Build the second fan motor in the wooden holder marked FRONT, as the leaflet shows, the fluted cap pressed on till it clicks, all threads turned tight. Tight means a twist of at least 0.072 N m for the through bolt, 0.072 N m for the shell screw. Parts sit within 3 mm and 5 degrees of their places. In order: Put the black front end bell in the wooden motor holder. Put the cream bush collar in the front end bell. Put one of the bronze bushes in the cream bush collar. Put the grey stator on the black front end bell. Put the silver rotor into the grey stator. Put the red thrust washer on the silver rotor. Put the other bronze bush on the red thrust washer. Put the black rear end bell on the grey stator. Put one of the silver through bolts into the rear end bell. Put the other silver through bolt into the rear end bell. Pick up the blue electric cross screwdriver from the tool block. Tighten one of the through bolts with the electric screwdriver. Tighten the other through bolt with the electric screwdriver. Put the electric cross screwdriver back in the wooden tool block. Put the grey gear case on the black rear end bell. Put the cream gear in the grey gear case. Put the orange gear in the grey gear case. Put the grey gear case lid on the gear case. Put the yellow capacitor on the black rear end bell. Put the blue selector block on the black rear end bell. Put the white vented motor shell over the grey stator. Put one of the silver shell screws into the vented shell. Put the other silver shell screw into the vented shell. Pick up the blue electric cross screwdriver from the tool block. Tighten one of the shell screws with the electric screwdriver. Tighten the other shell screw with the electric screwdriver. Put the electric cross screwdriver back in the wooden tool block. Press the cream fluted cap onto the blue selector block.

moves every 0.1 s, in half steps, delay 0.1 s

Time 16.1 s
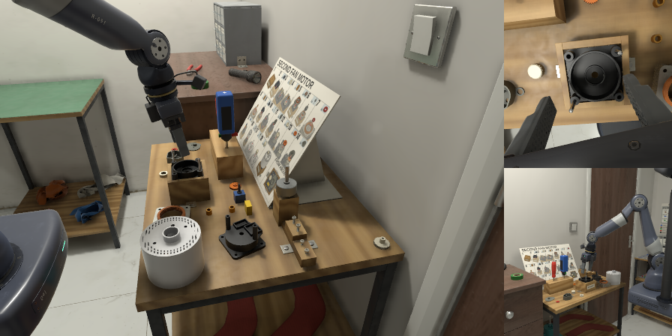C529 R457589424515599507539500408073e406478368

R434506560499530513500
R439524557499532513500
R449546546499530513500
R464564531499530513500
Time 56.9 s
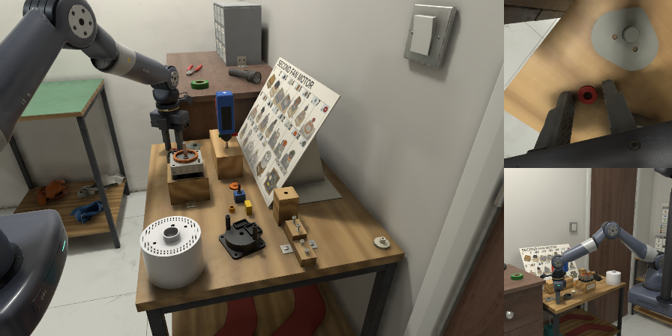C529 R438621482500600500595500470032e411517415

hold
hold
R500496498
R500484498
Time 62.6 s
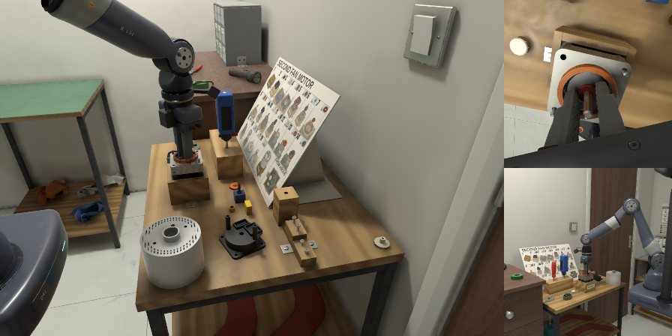C529 R460594422500600499568499427024e415483374

R500500498500500500500
R500492498
R499478496
R499458496
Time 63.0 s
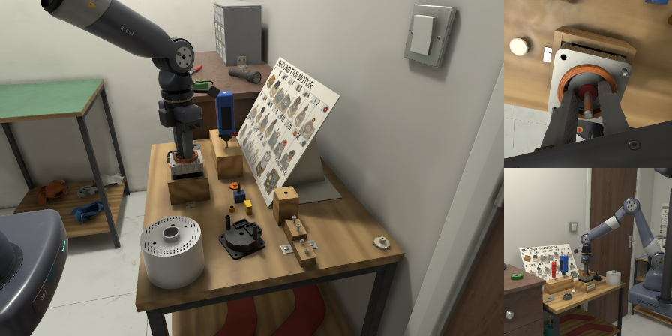C529 R460594422500600498568499427024e414483374

R500440498
R502442498
R505458493
R519482483
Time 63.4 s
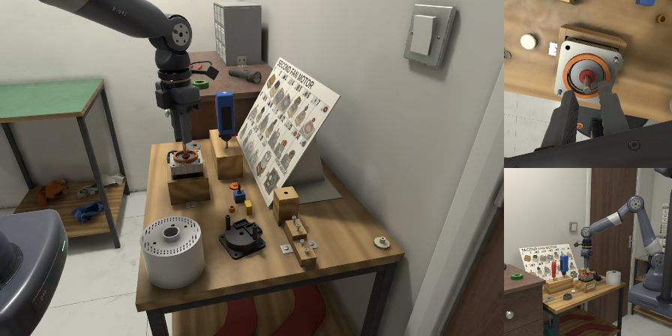C529 R461583421500600499568499427024e411480370

R539502471
R560522456
R576538444502502500500
R582554438
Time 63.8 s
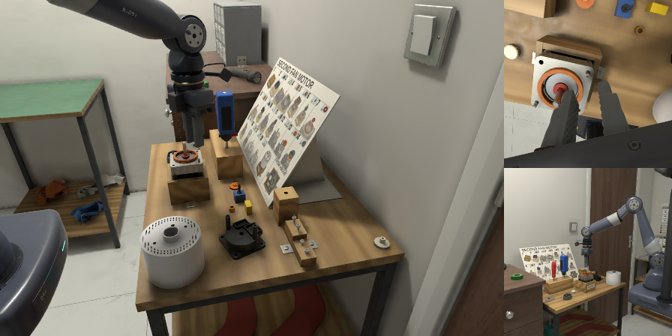C529 R470584414500600499568499427024e414481368

R582566438
R568574448502502498500
R549580462
R530572477
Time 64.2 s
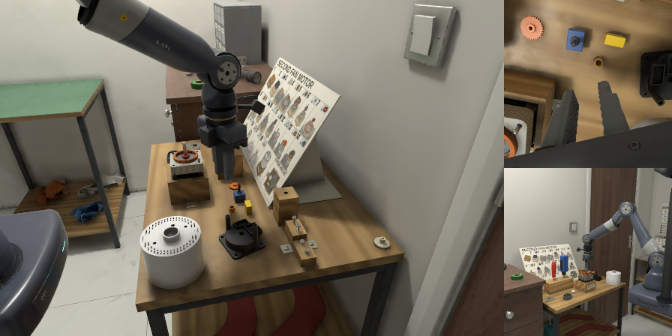C529 R486599402500600500567500426024e428487368

R514554489
R503532495
hold
R498500498
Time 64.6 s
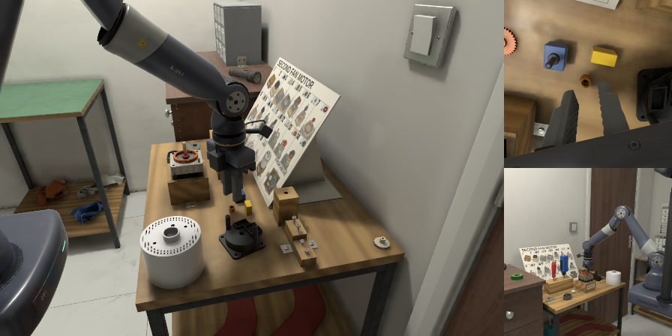C529 R489610400500600500567500426024e435493370

hold
hold
R498508498500500500503
R496520501
R496532501
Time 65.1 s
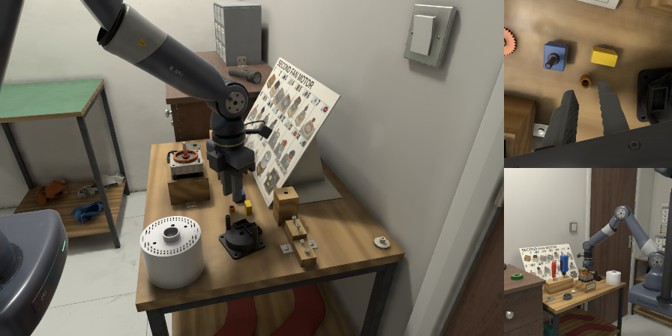C529 R489610400500600500567500426027e435493370

R496538499
R498534498
R498524498
hold
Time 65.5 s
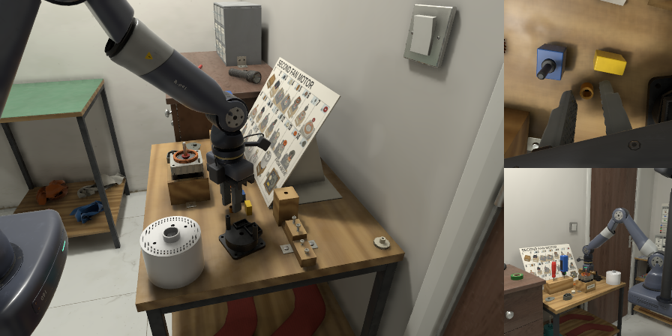C529 R488618401500600500567500426027e438497372

hold
R500498498
hold
R500500498500500500473
hold
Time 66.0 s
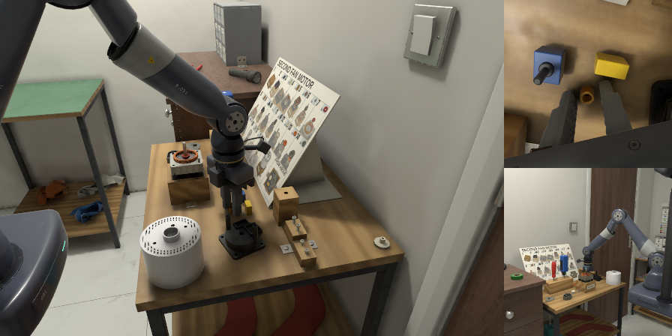C529 R488620401500600500567500426027e439497373

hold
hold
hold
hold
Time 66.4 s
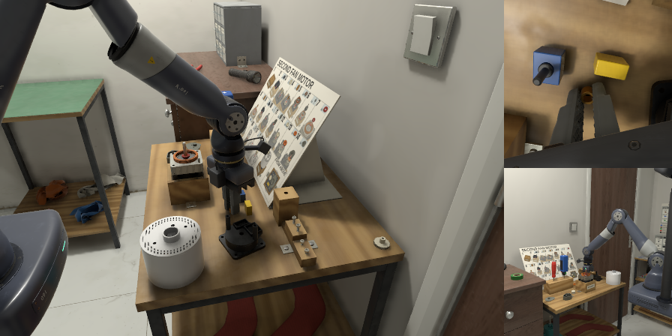C529 R488620401500600500567500426013e439498373

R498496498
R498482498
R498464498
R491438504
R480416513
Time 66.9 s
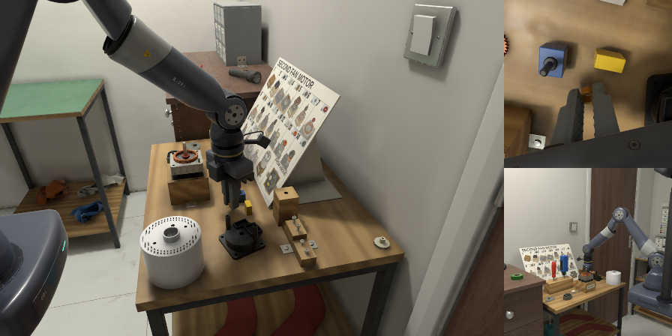C529 R488614401500600500567500426013e437496372

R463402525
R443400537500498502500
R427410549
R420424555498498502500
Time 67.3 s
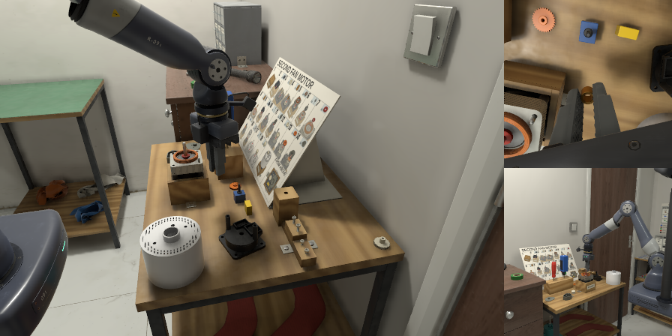C529 R479594407500600500568500426013e425486369

R420436555
R427446551
R447464537
R466482522
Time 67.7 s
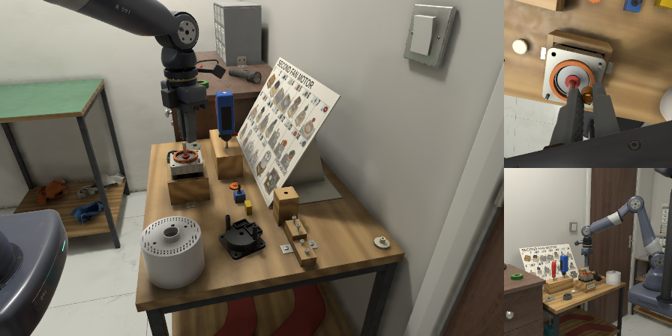C529 R463581419500600499568499427013e412480368

R484492510
hold
hold
R500500498
hold
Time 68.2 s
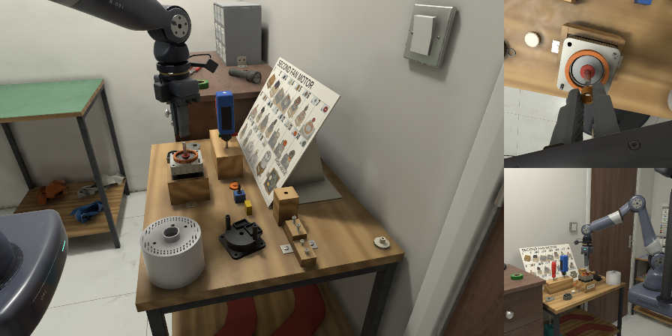C529 R460580421500600499568500427013e409479368

R500504498
R500508498
R500510498502500498500
R500510498
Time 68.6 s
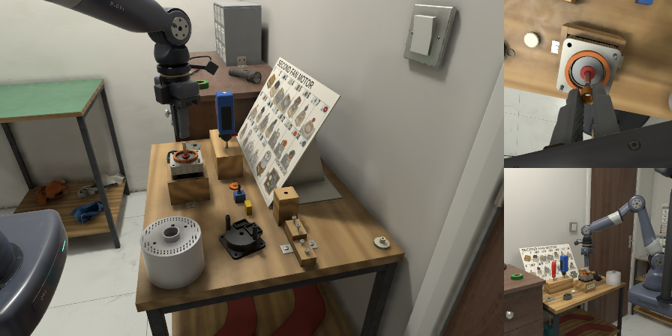C529 R460581421500600499568500427013e410479369

R500510498500500500500
R500510498
R500508498
R500504498
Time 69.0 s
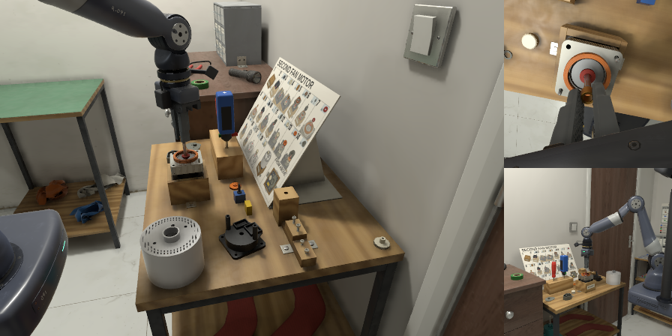C529 R460584421500600499568499427013e410480369

R500504498
R500504498
R500506498
R500508498
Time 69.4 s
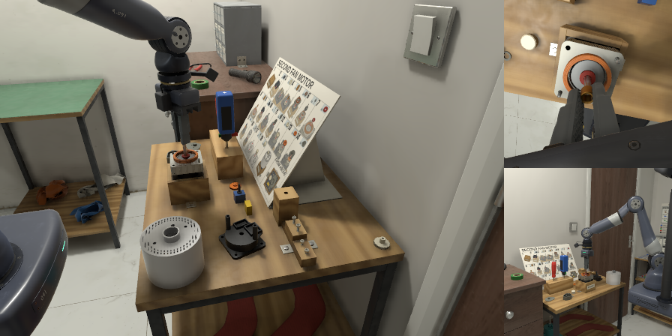C529 R460585421500600499568499427013e411480370

R500510498
R500510498
R500510498
R500510498
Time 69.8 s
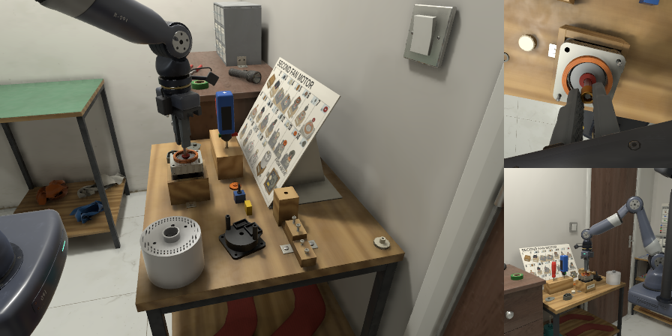C529 R460587422500600499568499427013e412481371

R500510498
R500512498
R500510498
R500510498
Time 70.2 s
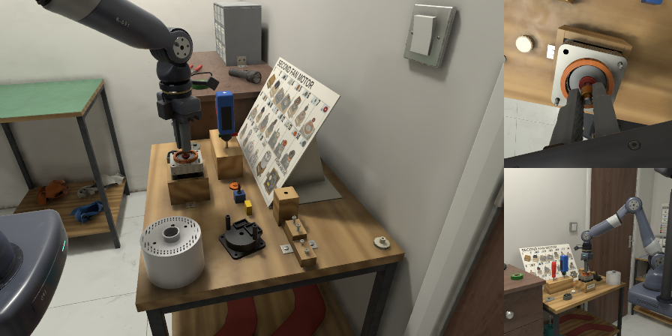C529 R460590421500600499568499427013e413482372

R500510498
R500510498
R500508498
R500504498
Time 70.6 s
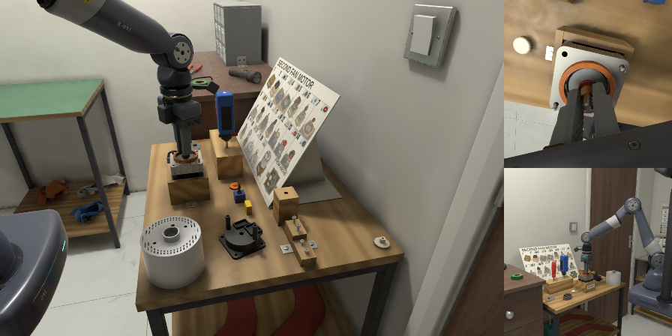C529 R460592421500600499568499427013e413482373

hold
hold
R500500498500500500540
R500500498500500500540
R500498498500500500540
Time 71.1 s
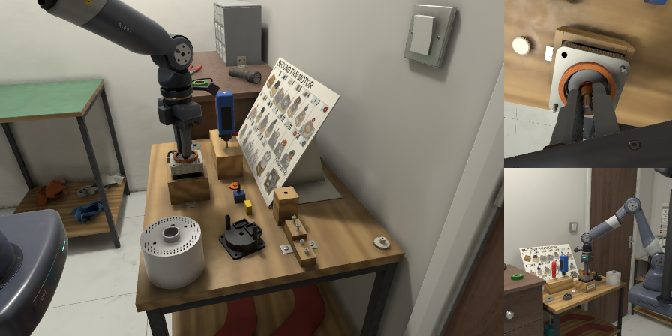C529 R460593421500600499568499427014e414482373

R500498498500500500540
R500498498500500500540
R500498498500500500539
hold
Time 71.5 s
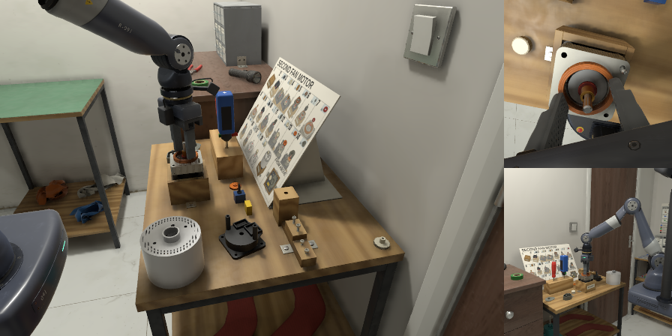C529 R460593421500600499568499427050e414483373

hold
hold
hold
hold
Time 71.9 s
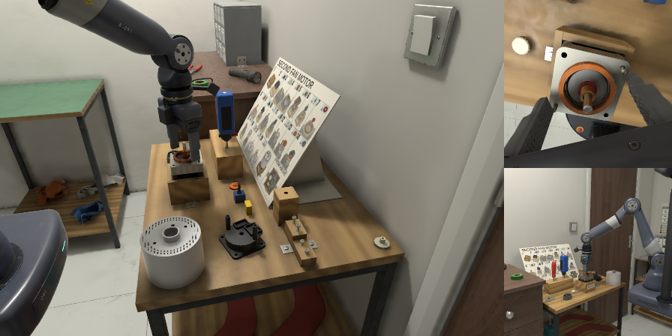C529 R460593421500600499568499427080e414482373

hold
R500496498
R499486496
R499472496
R506462488502502500500
R517458476
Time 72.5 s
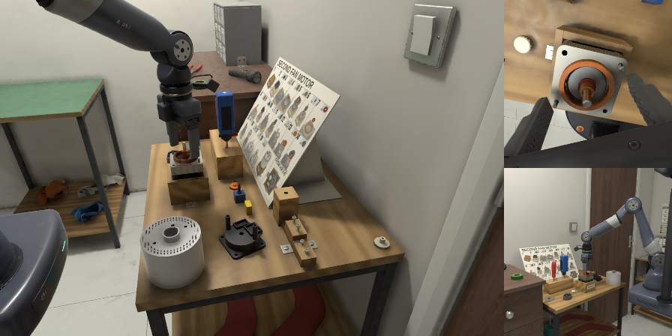C529 R460590421500600499568499427080e413482372

R534466451500504500500
R548480432500508500500
R561496415500510500500
R568510409500510500500
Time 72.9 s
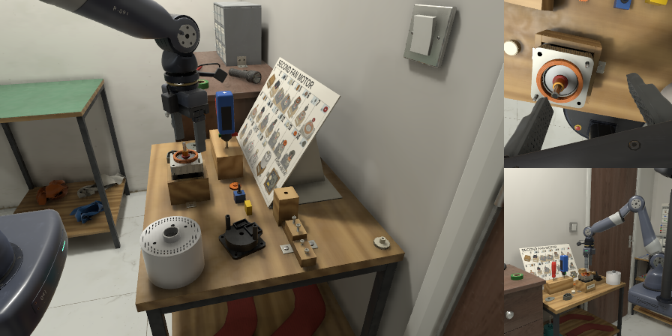C529 R467583412500600500565500424080e412479365

R573522404500512500500
R571528404500512498500
R568534409500512498500
R566542411498510498500
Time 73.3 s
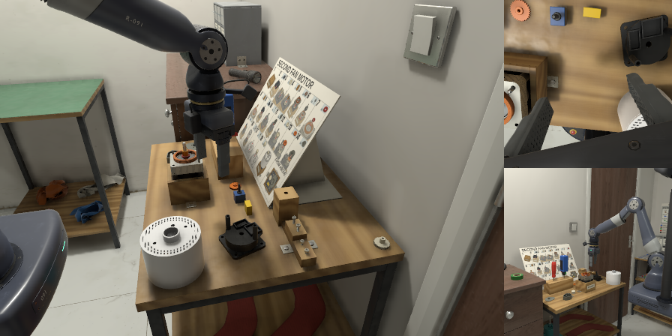C529 R482587392500600501559501419080e420481360

R557552426498508498500
R544558441500508500500
R525548466
R509536484500502498500
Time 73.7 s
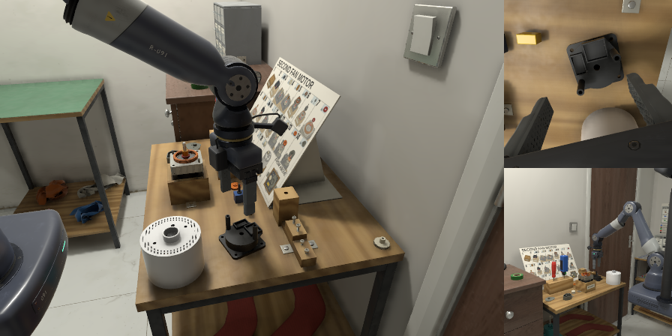C529 R494598376499600500553501415080e431486356

R501518496
R500504498
hold
hold
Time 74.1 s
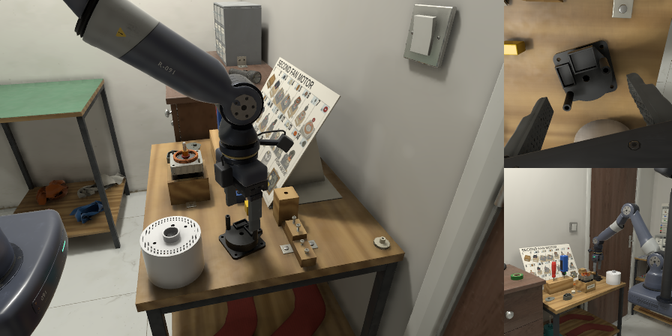C529 R495603374500600500552500415080e434488356

R498510500
R496522501
R496534501
R496542499500502500500
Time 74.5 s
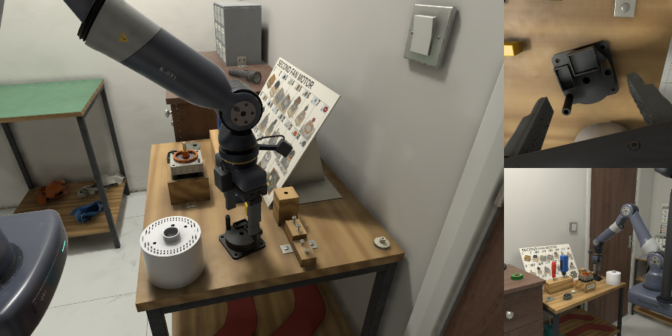C529 R495606374500600500552500415080e435489356

R496548499
R498544498
R498534500
R500524500
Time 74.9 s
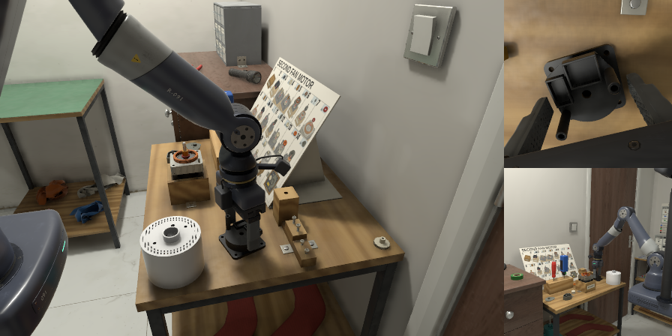C529 R495616374500600500552500414080e440493358

hold
R500502498
hold
hold
R500498498500500500476
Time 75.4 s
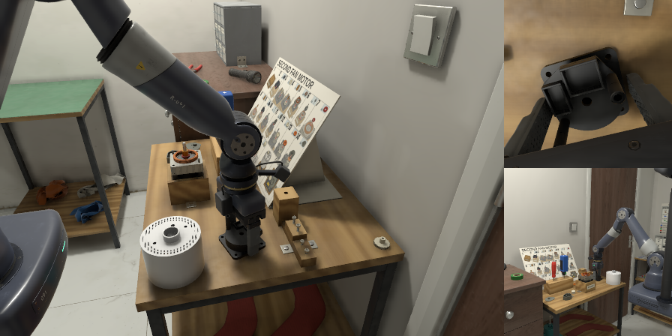C529 R495618374500600500552500414080e442495359

hold
hold
hold
hold
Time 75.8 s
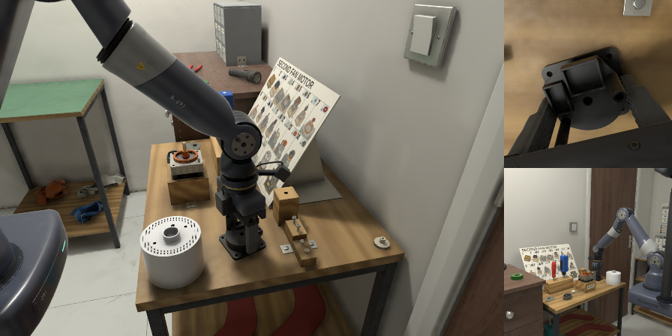C529 R495618374500600500552500414068e442495359

hold
R498490500
R498476500500498500500
R496448501500490500500
R495416503500478500500
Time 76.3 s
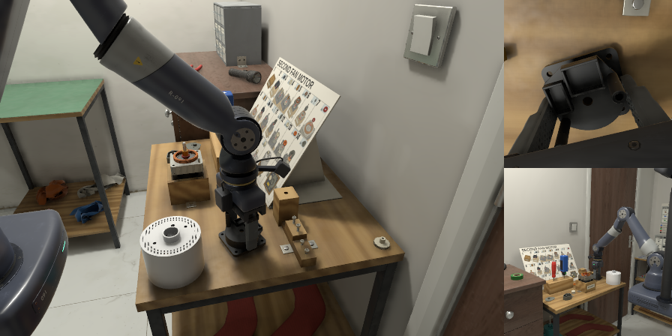C529 R495615374500600500553500415068e441494358

R487392513500466500500
R478384528500452500500
R463390545500442500500
R450410562500440500500
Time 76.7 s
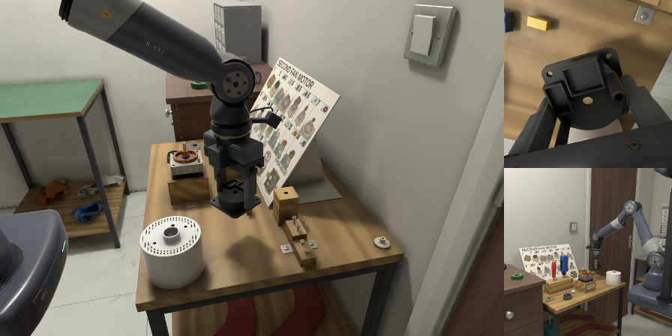C529 R491592379500600500576500435068e429484356

R438434580500436500500
R429458594500434500500
R423478603500434500500
R421492604500436502500
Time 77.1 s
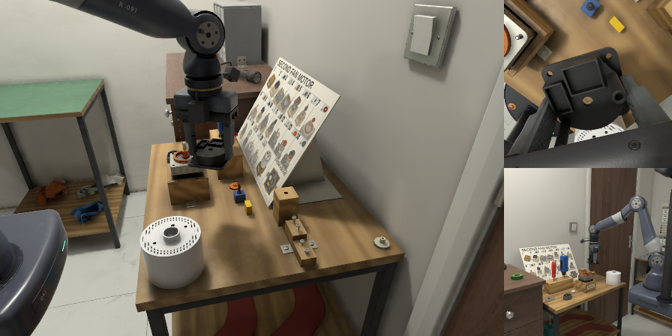C529 R478580397501600499597499478068e416479359

R425504597500444502500
R432516589500454502500
R450526569500468500500
R472530539502482500500
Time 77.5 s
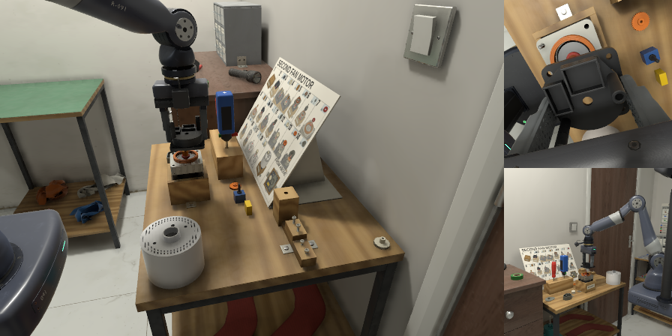C529 R463581418500600499599500516068e411479367

R487524515502492502500
R497510503
hold
hold
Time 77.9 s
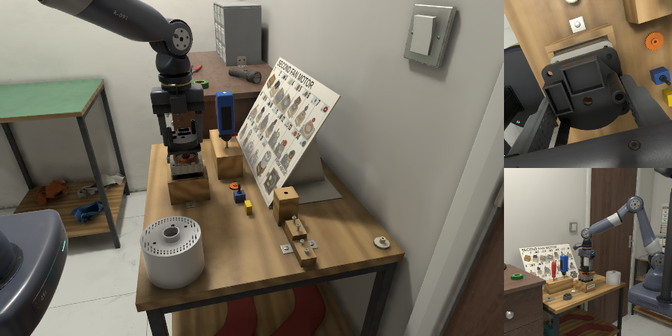C529 R460586422500600499598500522068e411481370

hold
R500504498
R502508498
R502510498
R500508498
R500506498
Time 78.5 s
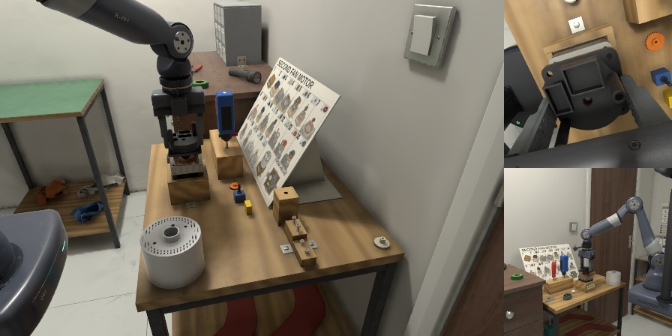C529 R461587422500600499598501522068e412481371

R499504496
R499506496
R500508498
R500508498
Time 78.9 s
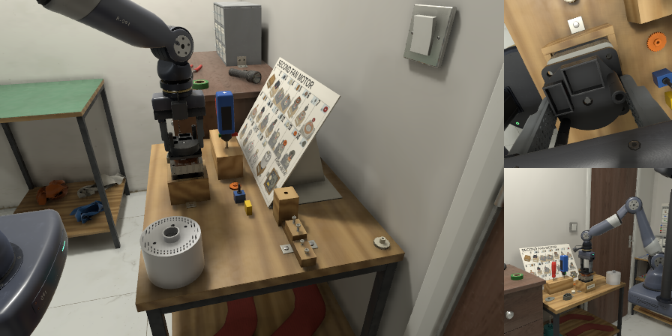C529 R460589421500600499598500522068e413482372

R500506498
R500504498
R500502498
R500502498
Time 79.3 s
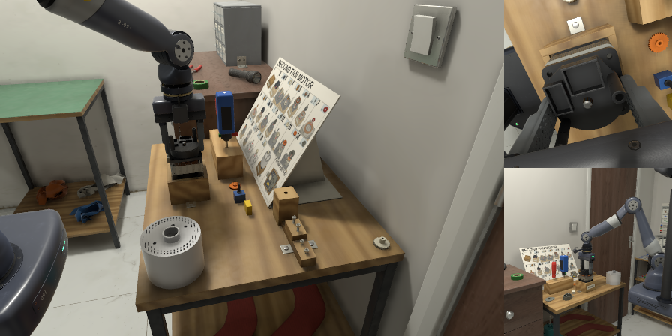C529 R461591422500600500598500522068e413482372

R500504498
hold
hold
hold
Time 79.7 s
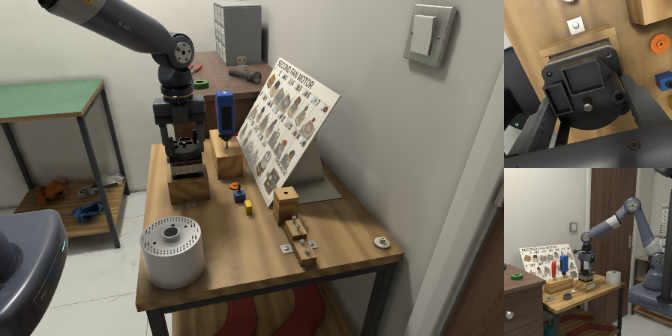C529 R460592422500600499598501522068e414482373

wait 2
R500498498
R500500498
hold
R500502498
R500502498
R500504498
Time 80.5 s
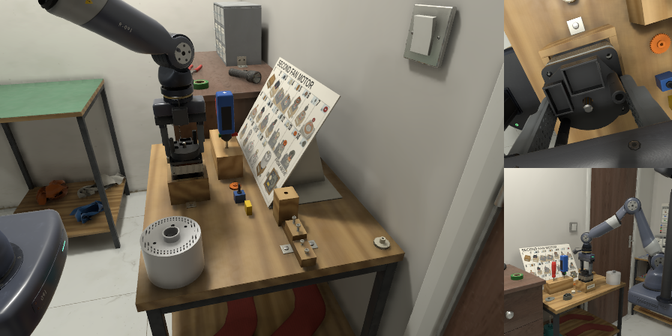C529 R460592422500600499598501522068e414482373

R500504498
R500504498
hold
hold
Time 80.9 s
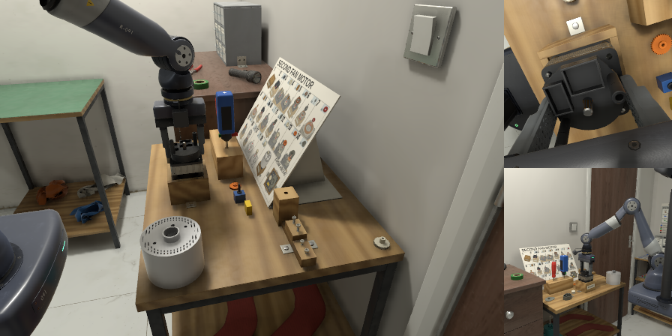C529 R460593422500600499598501522068e414483373

R500498498
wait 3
R500498498500500500510
R500498498500500500506
hold
hold
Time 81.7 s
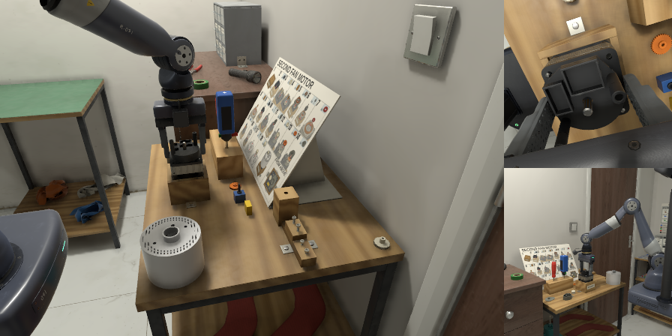C529 R460593422500600499598501522074e414483373

R500494498
R500482498
R499462496
R499436496
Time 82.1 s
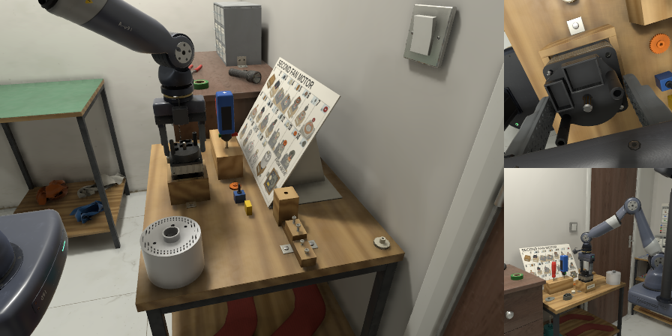C529 R460591422500600499598501522074e414482373

R501426496
R503438495
R515458486
R539478471
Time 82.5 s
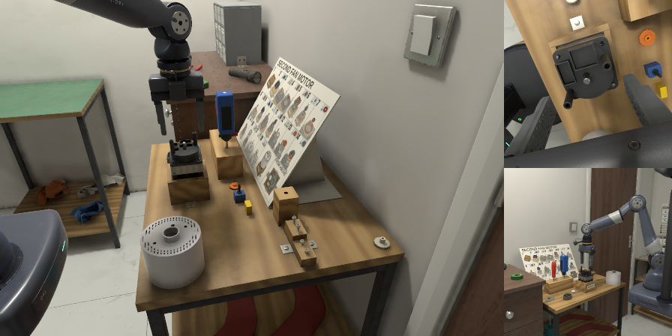C529 R461577421500600499598500522074e409479368

R563492453
R584508438
R597520429
R601528428
